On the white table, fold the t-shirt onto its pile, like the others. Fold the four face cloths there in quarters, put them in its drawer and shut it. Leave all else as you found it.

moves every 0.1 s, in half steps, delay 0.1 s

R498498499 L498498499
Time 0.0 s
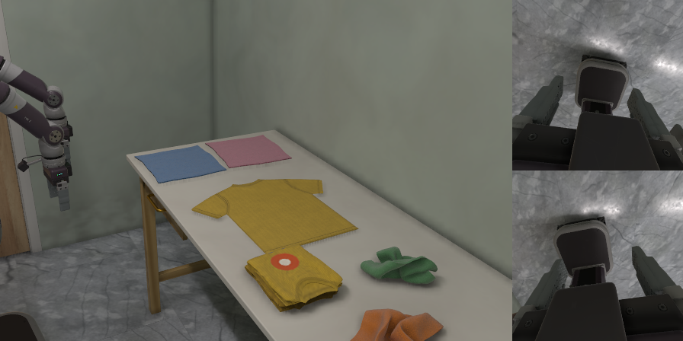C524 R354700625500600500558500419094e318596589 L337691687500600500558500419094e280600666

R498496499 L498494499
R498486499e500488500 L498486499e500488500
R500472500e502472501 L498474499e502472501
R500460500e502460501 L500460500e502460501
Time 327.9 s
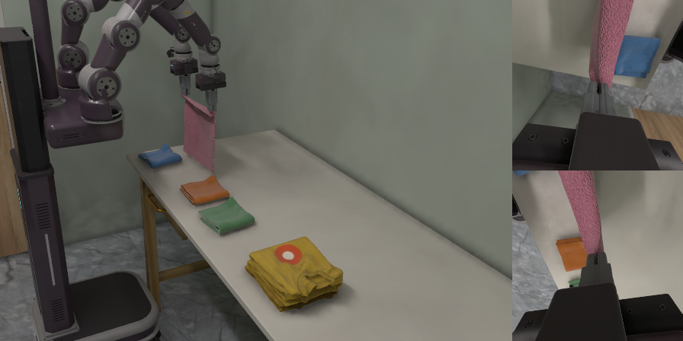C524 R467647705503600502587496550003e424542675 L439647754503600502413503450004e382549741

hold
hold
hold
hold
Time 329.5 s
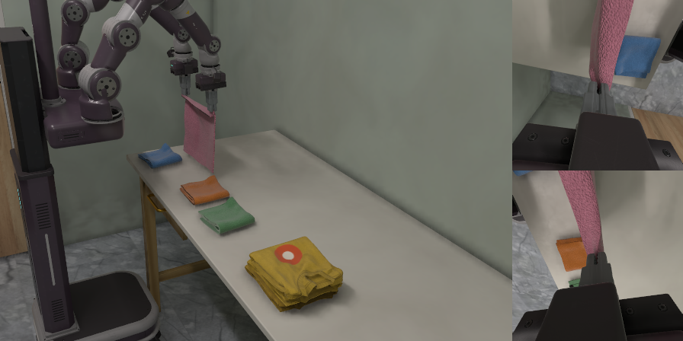C524 R467647705503600502587496550003e424542675 L439647754503600502413503450004e382549741

hold
hold
hold
hold
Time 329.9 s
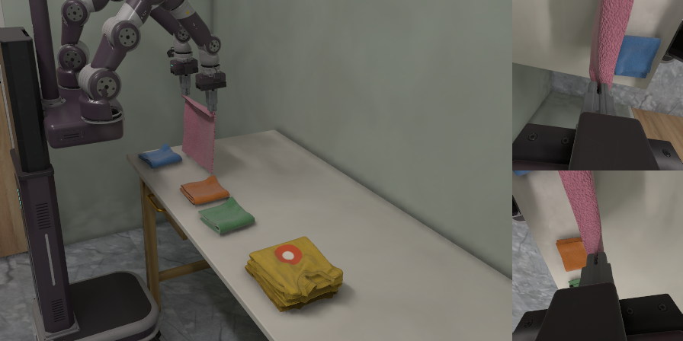C524 R467647705503600502587496550003e424542675 L439647754503600502413503450004e382549741

hold
hold
hold
hold
hold
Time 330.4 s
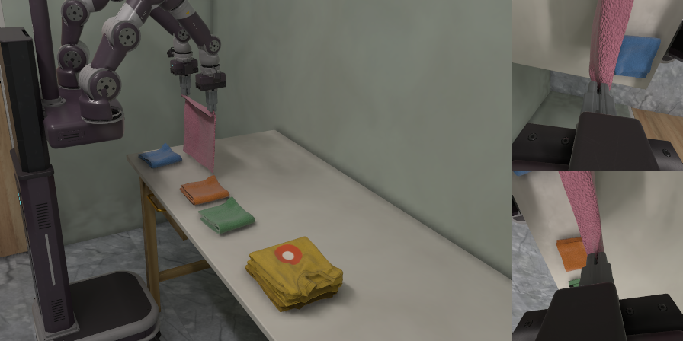C524 R467647705503600502587496550003e424542675 L439647754503600502413503450004e382549741

hold
hold
hold
hold
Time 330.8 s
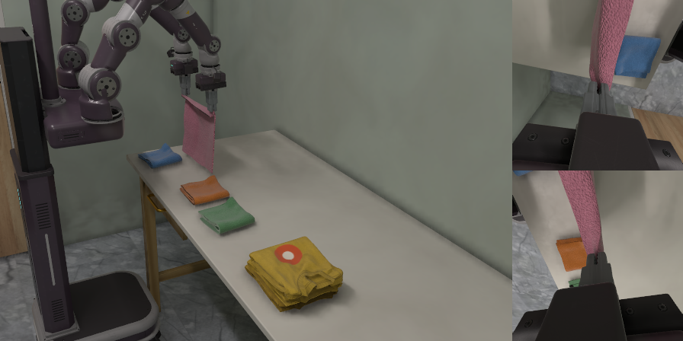C524 R467647705503600502587496550003e424542675 L439647754503600502413503450004e382549741

R495510497499500502500 L495510497499500502500
R493522496498500504500 L493522496498500504500
R496530498498500504500 L496530498498500504500
R502528501498500504500 L499530502498500504500
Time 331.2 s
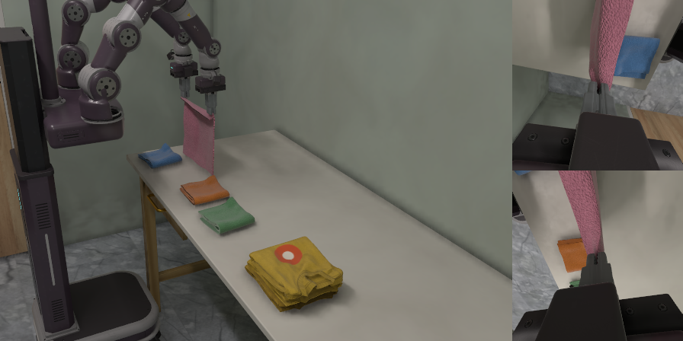C524 R467651704501600501587499550003e426544676 L439651753501600501413501450004e385551741

R509528505 L508528507
R518524510 L517526511
R526524515 L526522515
R533522518 L532522517
